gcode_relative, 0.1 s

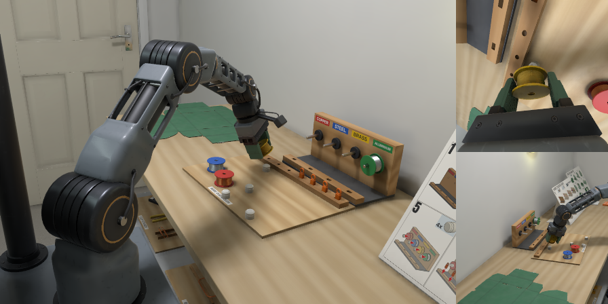R 571 343 878, 36 -3 -93, -75 -60 -27, 53. Base. Camera -4 -639 1314, 40 84 -37, 90 -43 2

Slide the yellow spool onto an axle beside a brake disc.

G91 G1 X3.9 Y-9.0 Z2.2 A-2.5 B-3.0 C1.7 S43.7
